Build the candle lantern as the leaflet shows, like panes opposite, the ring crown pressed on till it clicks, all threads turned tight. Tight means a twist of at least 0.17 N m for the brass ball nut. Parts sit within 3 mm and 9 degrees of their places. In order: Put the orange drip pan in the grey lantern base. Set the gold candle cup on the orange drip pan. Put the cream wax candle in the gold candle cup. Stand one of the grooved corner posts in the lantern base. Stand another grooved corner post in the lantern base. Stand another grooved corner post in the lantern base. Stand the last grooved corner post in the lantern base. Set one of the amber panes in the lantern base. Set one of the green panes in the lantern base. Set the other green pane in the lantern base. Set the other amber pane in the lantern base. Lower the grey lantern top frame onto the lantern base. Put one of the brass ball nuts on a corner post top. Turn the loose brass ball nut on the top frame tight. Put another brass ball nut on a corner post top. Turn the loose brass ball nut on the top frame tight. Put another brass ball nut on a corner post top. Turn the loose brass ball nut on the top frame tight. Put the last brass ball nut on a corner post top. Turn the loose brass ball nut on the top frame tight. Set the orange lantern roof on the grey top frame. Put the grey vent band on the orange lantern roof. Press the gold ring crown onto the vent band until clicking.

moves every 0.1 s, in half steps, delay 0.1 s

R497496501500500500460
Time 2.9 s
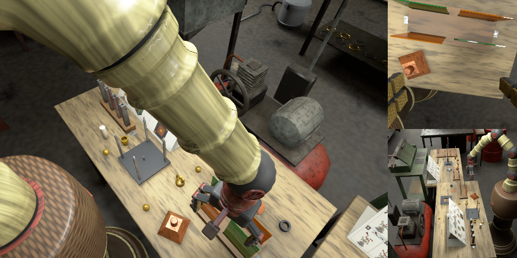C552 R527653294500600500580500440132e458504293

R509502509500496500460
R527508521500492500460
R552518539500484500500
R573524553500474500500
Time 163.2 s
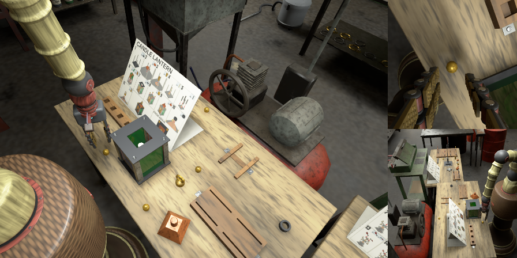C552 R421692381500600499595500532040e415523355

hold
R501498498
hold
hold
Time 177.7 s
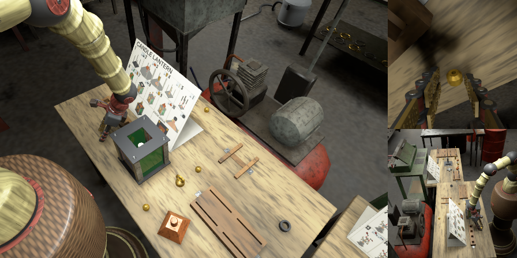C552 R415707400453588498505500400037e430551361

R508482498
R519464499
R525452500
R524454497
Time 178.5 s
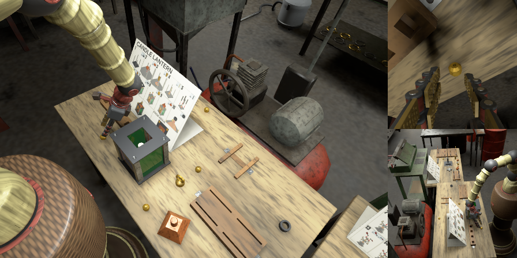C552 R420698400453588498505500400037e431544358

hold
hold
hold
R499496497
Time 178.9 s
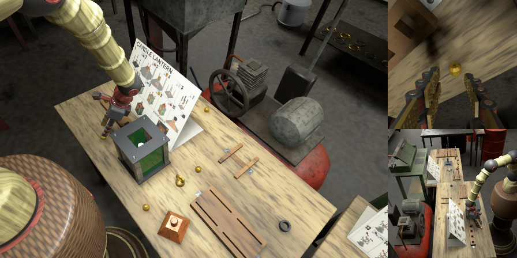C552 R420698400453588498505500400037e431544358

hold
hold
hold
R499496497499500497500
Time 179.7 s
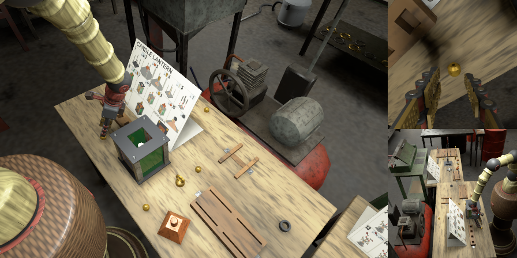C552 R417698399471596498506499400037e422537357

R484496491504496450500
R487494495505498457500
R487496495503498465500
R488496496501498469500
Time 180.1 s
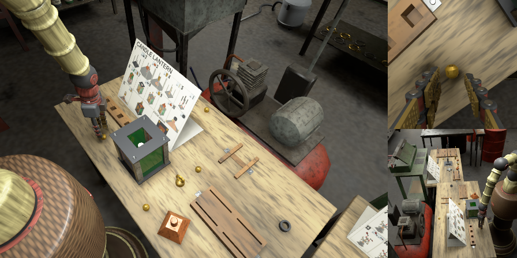C552 R414697398500600500507500400037e408531359

R488496496503498470500
R488494496504498468500
R484494491502498467500
R485492494504498468500
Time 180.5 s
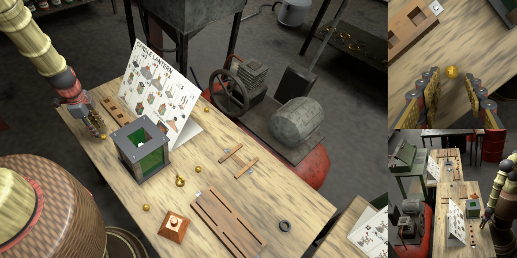C552 R411697398522598501509499400037e397534354

R490494497504498480500
hold
hold
hold
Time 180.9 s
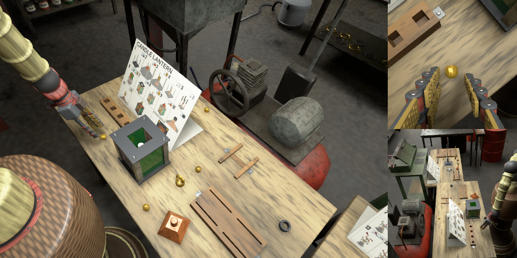C552 R410697398531595503510500400037e393536351

R502500496
R505516498
R513532500
R518540501
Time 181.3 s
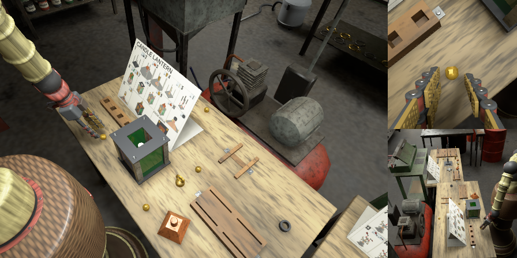C552 R411700398531595503510500400037e393539353

R516534500
R510524499
R505514498
hold
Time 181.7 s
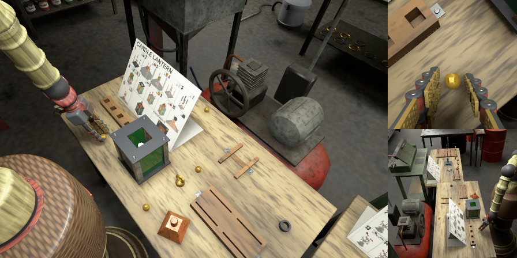C552 R413706399531595503510500400037e395544355

R501498498
hold
R501496498500500500483
hold
Re497510496
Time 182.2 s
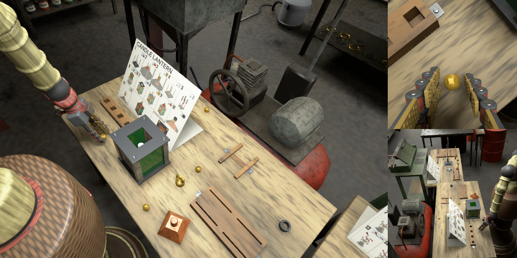C552 R413706399531595503510500400037e395544355

hold
hold
R500498496
hold
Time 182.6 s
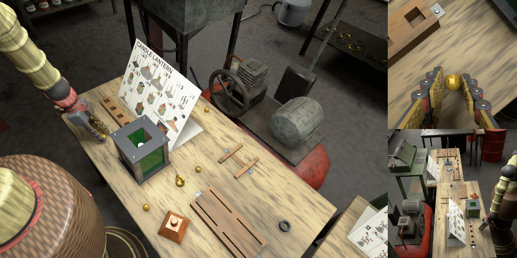C552 R413706399531595503510500400024e395545354

hold
R500498496500500500495
hold
hold
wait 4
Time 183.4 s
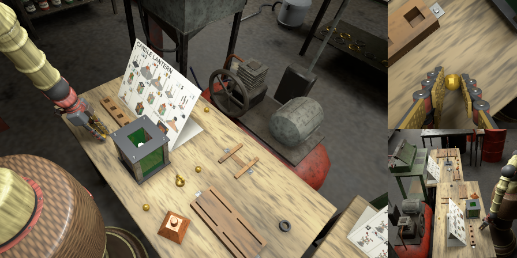C552 R413706399531595503510500400024e395545354

R502490496499500515500
R504484497496500528500
R506482501498502533500
R506488501497502530500
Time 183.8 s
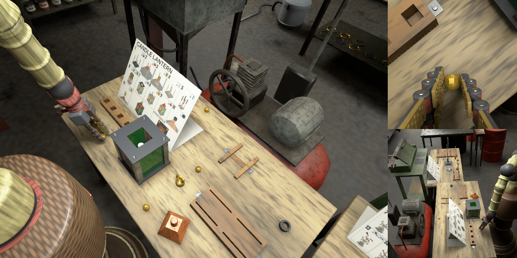C552 R413705398519598502510500400024e401539359

R504490500497500526500
R504492500498500524500
R505494498497500526500e550496529
R508496498496500528500
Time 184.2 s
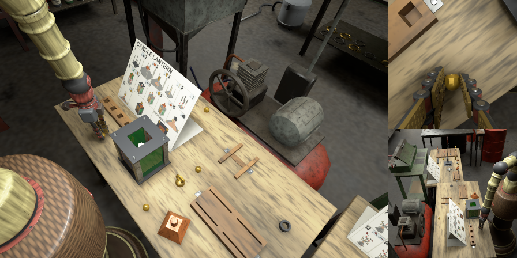C552 R414704399501600500509500400024e411535368

R505494498498500529500
R504494500499500531500
R504498500497500539500
R506504501498500546500
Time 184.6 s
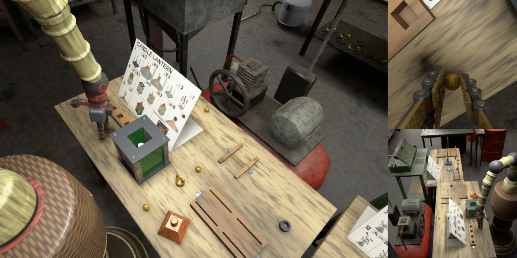C552 R416704398480598497510499400024e421539364

R506508501498500546500
R504510500499500536500
R502504496498500520500
hold
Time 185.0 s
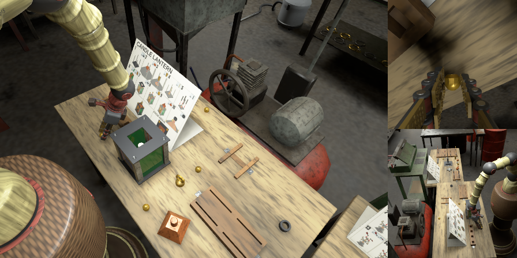C552 R417706399454589495510500400024e432548365

hold
hold
R501498498
R503500499
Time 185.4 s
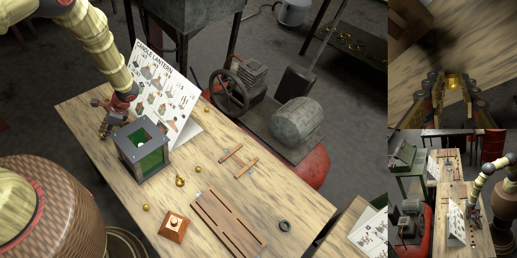C552 R417706399453588495510500400024e432548365

R501502498
R499504497
R499504497
hold
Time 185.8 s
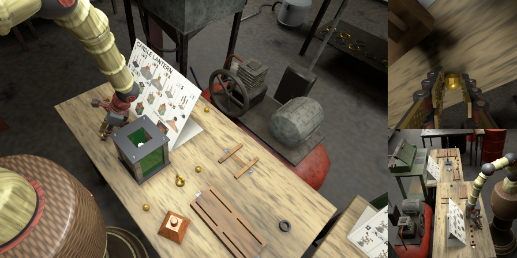C552 R417707399453588495510500400024e432549366

R499496497
R501496498
hold
hold
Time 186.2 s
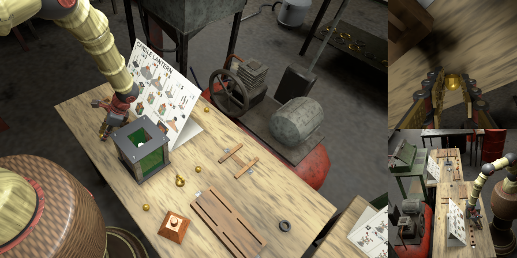C552 R417707399453588495510500400024e432549365

hold
hold
R500496496500500500514
hold
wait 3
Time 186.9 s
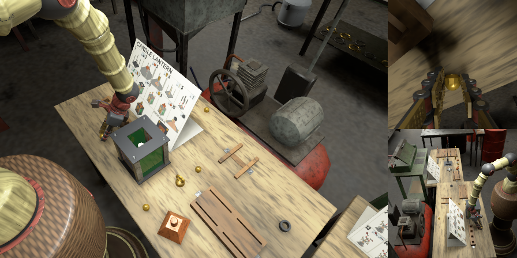C552 R417707399453588495510500400026e432549365

hold
R501498498
R507486499
R516468500
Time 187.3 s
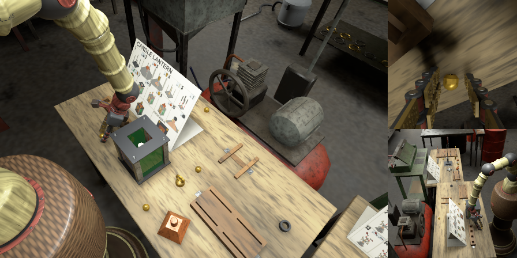C552 R417707399453588495510500400038e433549365

R522454501
R523452499
R519462499
hold
